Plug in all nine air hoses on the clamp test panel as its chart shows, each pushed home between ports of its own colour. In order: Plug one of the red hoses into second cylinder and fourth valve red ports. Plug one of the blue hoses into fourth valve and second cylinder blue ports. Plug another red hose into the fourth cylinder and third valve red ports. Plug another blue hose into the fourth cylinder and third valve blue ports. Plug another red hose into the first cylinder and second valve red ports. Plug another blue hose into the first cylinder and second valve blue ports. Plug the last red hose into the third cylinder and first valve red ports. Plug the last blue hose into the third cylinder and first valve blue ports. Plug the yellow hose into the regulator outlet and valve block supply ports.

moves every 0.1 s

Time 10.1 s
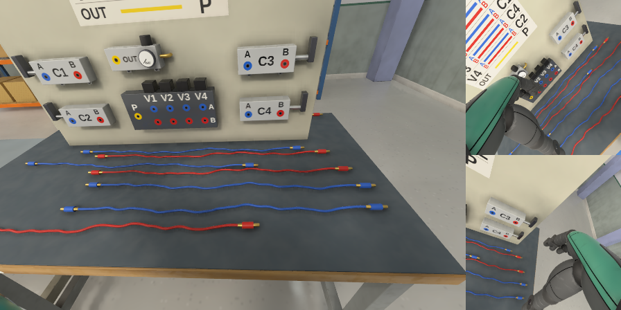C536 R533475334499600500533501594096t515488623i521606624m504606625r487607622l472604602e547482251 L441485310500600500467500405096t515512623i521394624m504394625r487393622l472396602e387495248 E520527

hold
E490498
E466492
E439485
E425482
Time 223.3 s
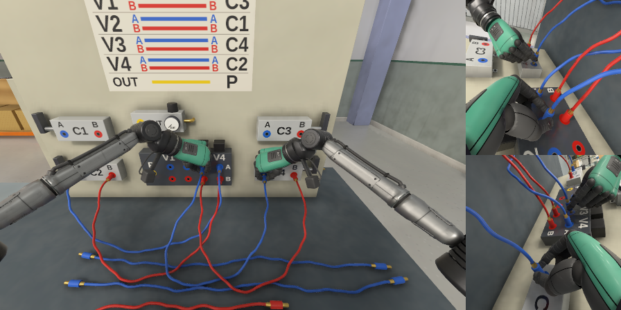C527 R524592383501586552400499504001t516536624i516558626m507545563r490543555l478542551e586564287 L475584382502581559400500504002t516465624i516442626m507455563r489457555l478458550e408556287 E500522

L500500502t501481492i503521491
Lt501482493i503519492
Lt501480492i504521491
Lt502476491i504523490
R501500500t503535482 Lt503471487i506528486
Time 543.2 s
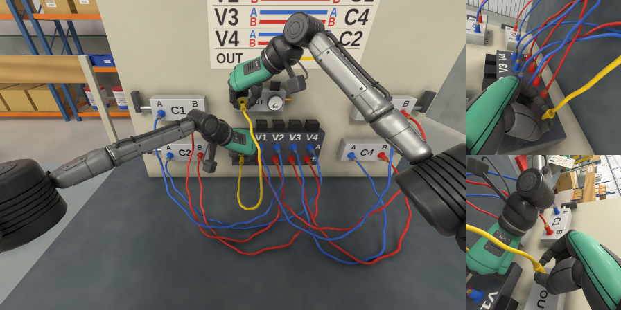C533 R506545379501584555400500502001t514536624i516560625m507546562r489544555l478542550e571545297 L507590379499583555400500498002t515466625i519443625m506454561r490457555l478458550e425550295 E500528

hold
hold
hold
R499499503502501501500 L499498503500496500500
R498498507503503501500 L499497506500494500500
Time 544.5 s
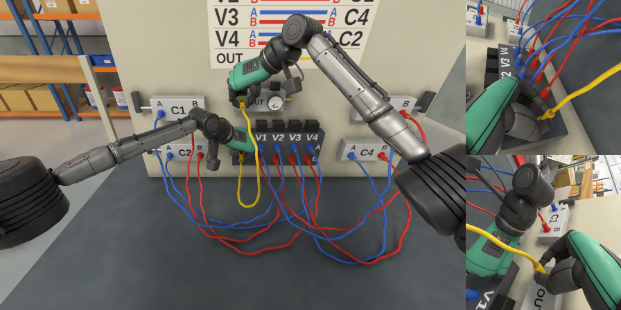C533 R506545381502582557400499504002t514536624i516560625m507546562r490543556l478542551e570545297 L507589381496583555400500492002t515466625i518443625m506454562r490457556l478458550e426549295 E500528

R500500501 L501499501
R500500504 L501499504
R499500505 L501499505
R499500505 L500500505
hold
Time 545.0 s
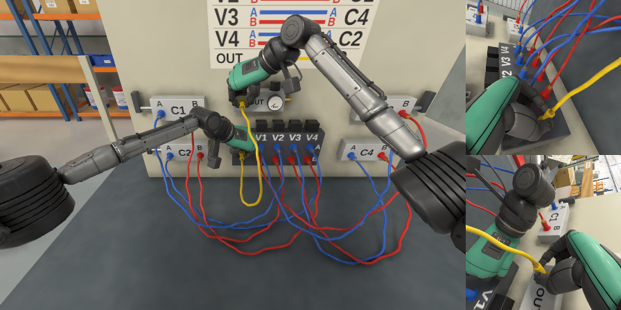C533 R505545383502582557400499504002t515536624i516560625m507546562r490543556l478542551e569544297 L507589383496583555400500493003t516466625i518443625m506454562r490457556l478458550e428549296 E500528

hold
hold
hold
hold
hold
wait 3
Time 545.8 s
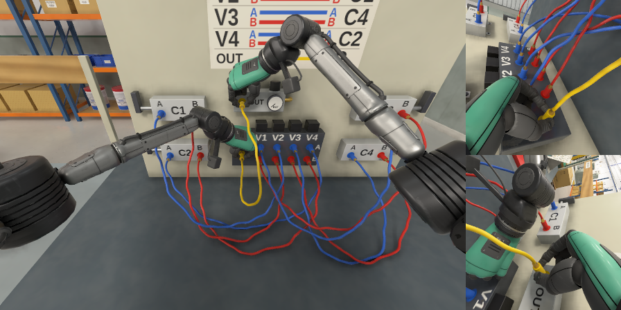C532 R505545383502582557400499504002t515536624i516560625m507546562r490543556l478542551e569544297 L507589383496583555400500493003t516466625i518443625m506454562r490457556l478458550e428549296 E500528

R502499504497498501500 L498500504498501500500
R504499507494495501500 L496500506497503500500
R503499508495496500500t503519493i503481493 L497500507t504480493i501518493
R501501508t503522491i503478490 L498502507499501500500t504476491i502521491
Rt503526489i503474488 L498502507t504472488i503524488
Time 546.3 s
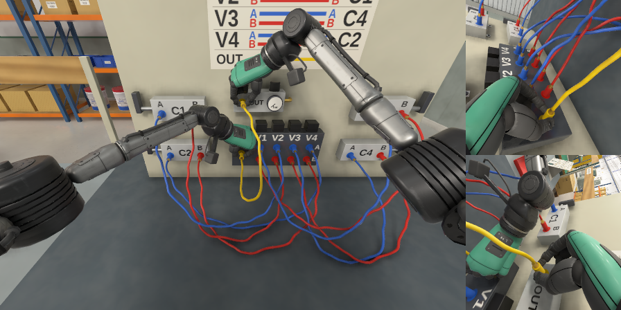C532 R506545385499585552400499499001t516536624i517560625m507546562r490543556l478542551e565540299 L507589385498585553400500496002t517466625i516442625m506454562r490457556l478458550e431549297 E500528

Rt504529487i504471486 Lt504469486i505527486
Rt505533484i506469484 L497502506t504466484i506530484
Rt505536481i506466481 Lt505464481i507533481
hold
hold
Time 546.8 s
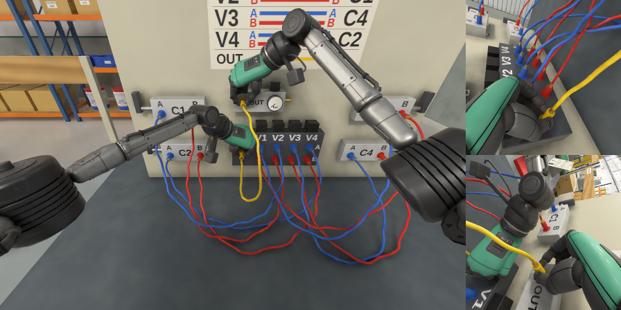C532 R506545385499585552400499499000t515537624i516559625m507546562r490543556l478542551e564540299 L507589385498585553400500496001t516465624i516443625m506454562r490457556l478458550e431549297 E500528

Rt505535482
hold
hold
hold
R501502503t503522491i504478491 L498501503t503478491i504522490
R501502502t500504499i500496499 L498501502t500496499i500504499
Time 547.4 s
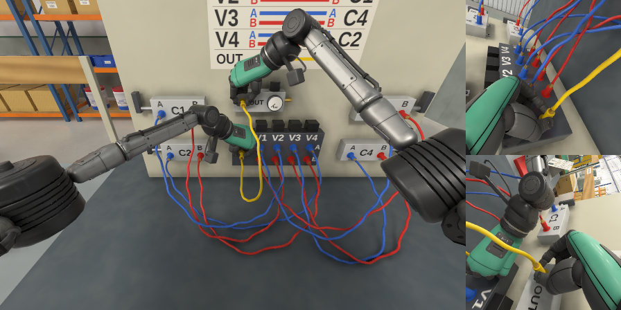C532 R506545385499585552400499499001t515537624i516559625m507546562r490543556l478542551e564540299 L507589385498585553400500496001t516465624i516442625m506454562r490457556l478458550e431549297 E500528

Rt500499500i500501500 Lt500501500i500499500
Rt500499500i500501500 L498501502t500501500i500499500
Rt500498500i500501500 Lt500501500i500498500
R500501500t500498500i500501500 L499501500501500500500t500502500i500498500
R500501495501500500500t500493500i499504500m500499503r500498502l500499502 L500502495501501500500t500506500i500495500m500501503r500502502l500502502
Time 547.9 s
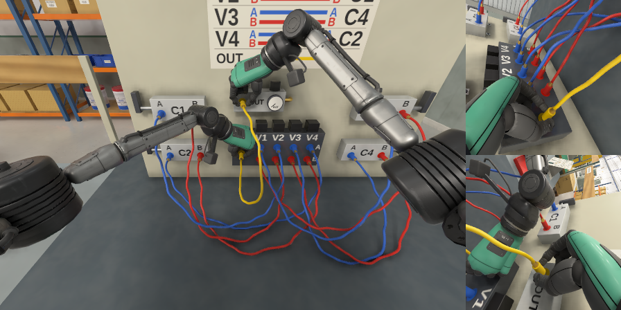C533 R506545385499585552400499500006t515534624i516563626m507546563r490543556l478542551e565541298 L506589384498584554400500496007t516468624i516438625m506454563r490457556l478458550e430549296 E500528

R499502490502500500500t500494500i499505499r500499503l500499503 L500503490502502500500t499504500i499495500r500501503l500501503
R499502487503500500500t500496500i499503500m499499507r500498506l501498506 L501503487502503500500i499496500m500501507r500502507l501502506
R499502487503499500500i500499500m499499503r500500504l500499504 L501503487502503500500i499500500m500503506r500500505l501501503
R499501491m500498505r500500504l500500502 L501502492i500501500m500501506r500501503l501502503
Rm500499504r500500502l500500502 Lm500500505r500500502l501501503
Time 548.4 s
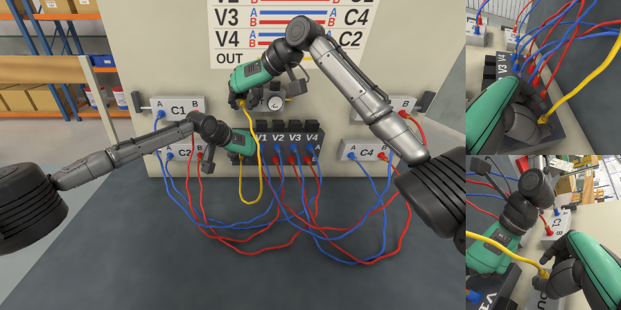C532 R506546380499583556400499499011t515529624i515566625m506543569r490542562l478540556e570546297 L507591379500583556400500500010t515472624i515435626m506457571r490459562l479461556e425551295 E500528

Rm500499504r500500502 Lr500500502
Rr500500502 Lr500500502
Rm500501502l501500501 Lr500500502l500500501
Rm500501502r500499502l501499502 Lt500499500i500501500r500501502l500500501
Rt500505500i500495500 L500499500t500495500i500505500
R500498500r500499501 L500498501t500495500
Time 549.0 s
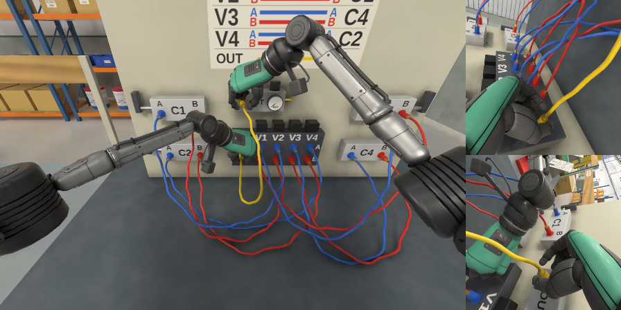C532 R506546380499583556400499499009t515529624i515564625m506543574r490541566l479539559e570546297 L507591380500583556400500500009t515470624i515436626m506457574r490460566l479461559e425551295 E500528

R500497500t500505500i500495500 Lt500495500i501506500
Rt500505500i501495500 Lt500495500i501506500
Rt500504500i501495500 Lt500495500i501506500
Rt500504500i501494500 Lt500497500i501506500
Rt500501500i500494500 L501499500i500504500
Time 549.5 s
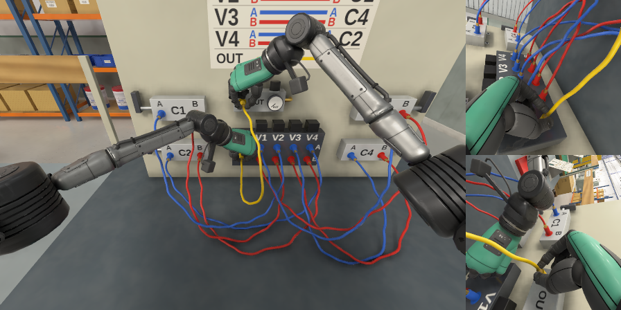C532 R506545380499583556400499499000t515536625i516557626m506543574r490541566l479539560e570545297 L507590380500583556400500500000t515465625i516444626m506457574r490460566l479461559e425551295 E500528

R499499501t501508497i501491497 L502498501t501484494i502515493m500500499r500500498l500499499
R499500504t502525490i504476489m500500497r500500497l500501498 L501499503t503471486i505527485m500500497r500500497l500500498
R501502507t505538482i508465480l501500497 L499501507t505460479i508537477l501500497
R503503510t505539480i508463478m500500497r500500497l501500497 L497502510i508537478m500500497r500500497l501499497
R503504513501501500500m500500497r500500497l501501497 L495502513t504463481m500500497r500500497l501499497
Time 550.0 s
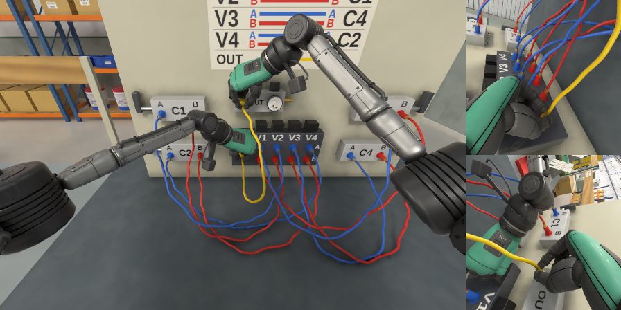C532 R506545382498583556400499498000t516538624i516555626m506543571r490540563l479539557e569545299 L507590382500583556400500500000t517461624i517445626m506456570r490460562l479460556e427551297 E500528

R504505516m500500497l501501497 L495504516501500500500m500500497r500500497
R504506519m500500497r500500497 L495505518m500500497r500500497l500500498e506498502
R504506519m500500497r500500497l500500498 L495505517
R504507518 Lm500500497r500499497l500500498
R504507517500501500500m500500497r500501497l500500498
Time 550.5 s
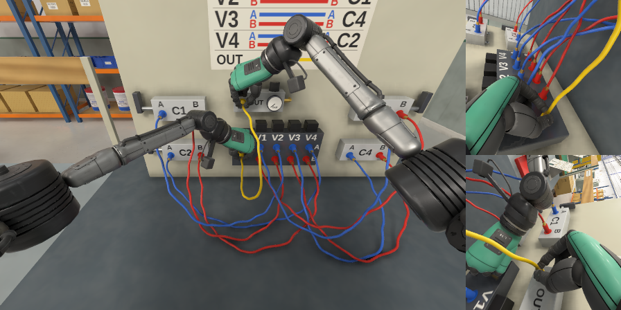C532 R506545384498583556400499498000t516539624i517555626m506543567r490541559l479540553e567544300 L506591384501583556400500501000t517461624i517445626m507456567r490460559l479460553e429551298 E500528

hold
L496504514m500499498r499499498l500499499
R503506513m500501498r500501499l500501499 L496503512
R502505508 L498502508
R501504503 L500501503
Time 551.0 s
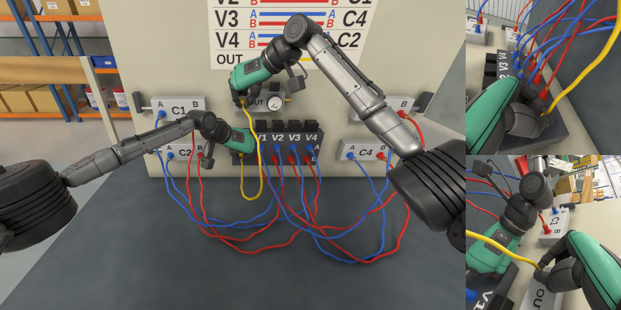C532 R506545383498583556400499499000t516539624i516555626m506544563r490542557l478541551e568544299 L506590383500583556400500501000t517461624i517445626m507455564r490458556l478459552e428551297 E500528

R500502499m500501499r499501499l500501499 L501500499m500500499r500498499l500499499
R500501498 L501500497
R500500498
L501499498t504465481i508537478
Lt503472487i506531485m500499499
Lt501480492i504523490r500500499
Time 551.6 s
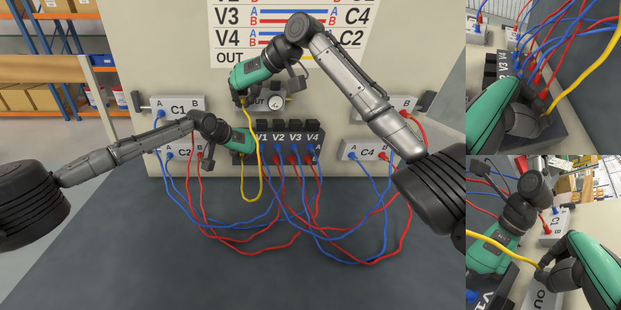C533 R506545381499583556400499499000t515539624i516555626m507545563r489543556l478542551e569545297 L507590381500583556400500500000t516461624i516445626m507455563r490457555l478458551e426550295 E500528

Lt502479492
Rt504534483i507465480m500500501l500500501 L501500499t502480492i504521491m500500501r500500501
R500500499t502519492i504480490m500500503r500500503l501499503 L501500500t501490496i501511495m500500503r500502503l500501501
R500499499t500499499i500500498m500497507r501498508l501498507 L500497499t500503499i500497499m500503507r500503506l500501505
R500497497t500490500i499509499m500498509r500498506l501498505 L499492496t500509500i499491499m500502510r500502509l501502508
R500492495t500489500i499509499r500499503 L496483492t500509500i499490499r500501507l501502507
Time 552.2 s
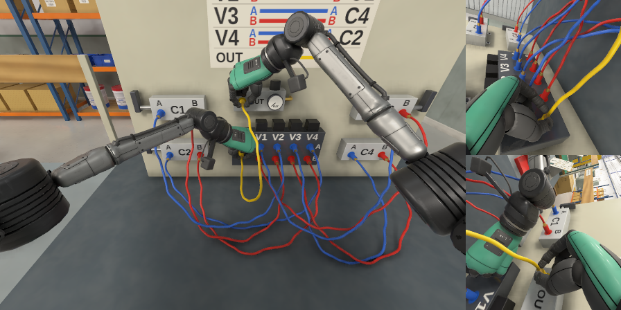C533 R506545381499583556400499499002t515534624i516560625m507543571r490541563l479540557e569545297 L507588380500583556400500500004t515467624i516440625m507457571r490460563l478460557e426550295 E500528

R502486493t501490501i499510500m500501505r500500502l500500502e505492499 L491473488i499492500m500500505
R504483491t500496500i499504500m500500502 L483467485t500502500i500497500r500500502
R507482489t500500501i500500501r500500502 L476462482l500500501
R511485488500501500500t500501500r500500502l500500502 L471461479499499500500e467482487
R515489487500504500500i500499500 L468461477500496500500
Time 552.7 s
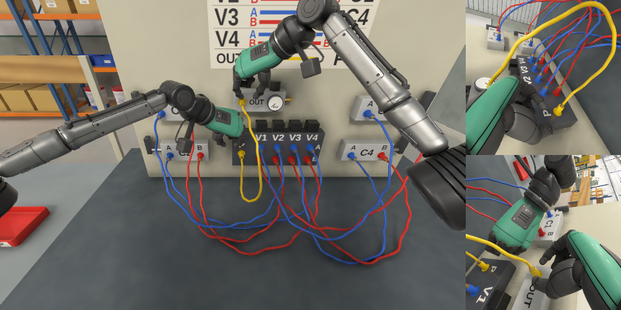C533 R510537376500583556400499500011t515528625i515565626m507543574r490541565l478539559e573542296 L495570371500582557400500499010t515471624i516435625m507457574r490460566l479461560e413543291 E500528

R517495485500506500500r500499501 L468462476500494500500
R519500485500507500500 L468462476499493500500
R520503486500507500500 L468462476499493500500
R520505488500507500500 L469462475500493501500
R519507488500507499500 L470461473500493501500
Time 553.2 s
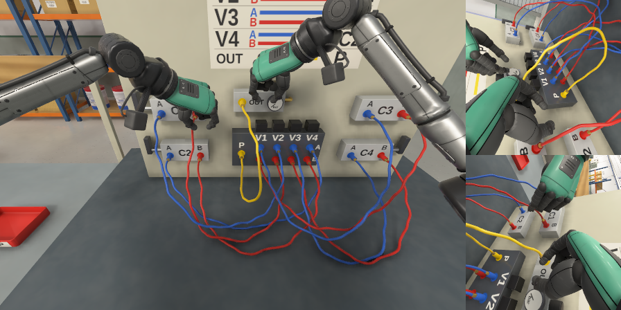C532 R520538369507582557401499513010t515529624i515565625m507543574r490540566l478539560e584546292 L479550358492582557401500487010t515471624i516435625m507457574r490460566l478461560e397535281 E500528

R519508488500507499500 L472460472500493500500e480483480
R519508487500507500500 L476459471499493500500e483483481
R519508488500507500500 L481458470499493501500e489482485
R519506488500507500500 L489455470500493501500e495479489
R519507487500507500500 L499455469500493500500
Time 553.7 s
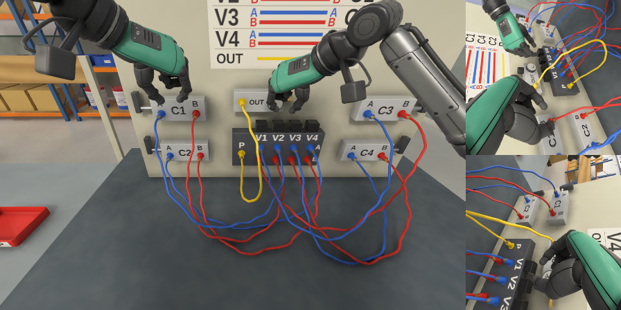C532 R531542362515582556403499526010t515529624i515565625m507543574r490540566l478539560e594551286 L469528343485581556403500474010t515471624i516435625m507457574r490460566l478461560e390526272 E500528

R520506486500507499500 L508456469500493500500
R520505486500507499500 L518458470499493500500
R519504487500507500500 L526460472500493501500
R519504487500507500500 L532463474500493501500
R520503486500506500500 L537466475500493500500e532464508
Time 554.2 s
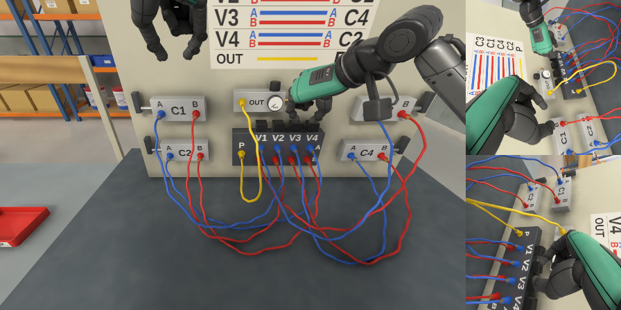C532 R540544356521581554407500537010t515529624i515565625m507543574r490540566l478539560e603553279 L478509329478581554407499463010t515471624i516435625m507457574r490460566l478461560e398512275 E500528

R520502485500506499500 L540470476500493500500
R519502485499507499500 L537478476501493500500
R519501486500508500500 L528491477501493500500
R519501486500507500500 L508506483500493500500
R518501486500507499500 L481520493500493500500
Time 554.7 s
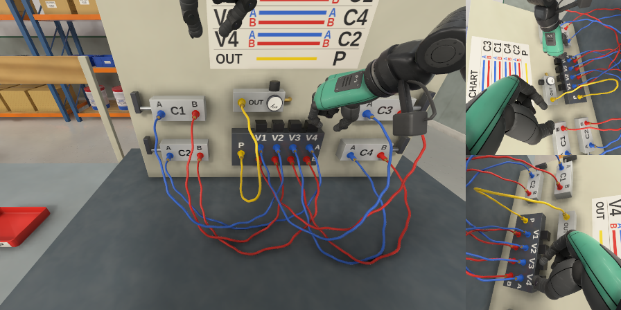C532 R552545347529581551413500550010t515529624i515565625m507543574r490540566l478539560e610553270 L492502317470581551413499450010t515471624i516435625m507457574r490460566l478461560e411499277 E500528

R518500486500507499500 L461529502501493500500
R517501486500507500500 L453531505501493500500
R519501486500507500500 L453530506500493501500e463523482
R521502486500507499500 L454529506500493501500e465523478
R521501487500507500500 L455528505500493501500e467524476
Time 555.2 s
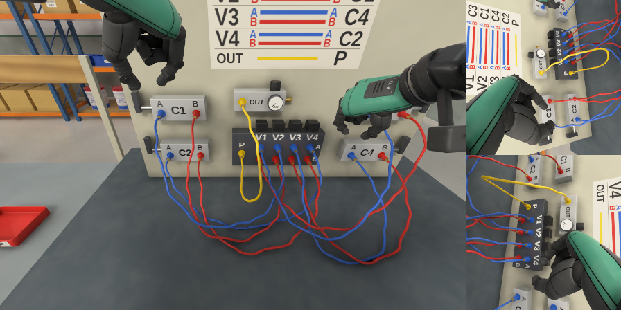C533 R562546340536580548420500559010t515529624i515565625m507543574r490540566l478539560e618551260 L471517319464580548420500440010t515471624i516435625m507457574r490460566l478461560e393511269 E500528

R520502487500507500500 L455528506500493500500
R520502488500507500500 L454528506500493500500
R520504488500507499500 L453528506500493500500
R521504488500507499500 L453528506500493501500
R522504488500507500500 L453528506500492501500
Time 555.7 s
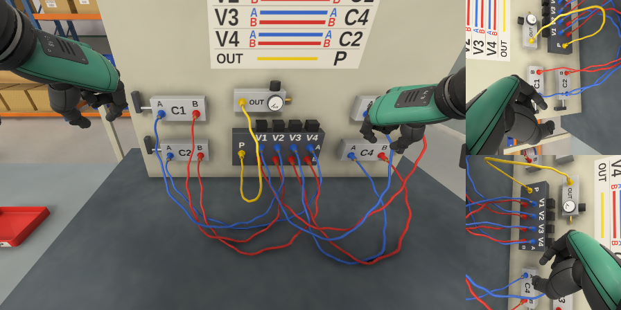C532 R574548333542580543429500570010t515529624i515565625m507543574r490540566l478539560e625547246 L443533323458580543429500430010t515471624i516435625m507457574r490460566l478461560e378526253 E500528

R521504487500507500500 L454527505500492501500
R520504486500507500500 L454527504500493500500
R518504486500507500500 L455527503500494500500
R515503486500506500500 L459524502500494501500
R510502487500505500500 L467519500501495501500
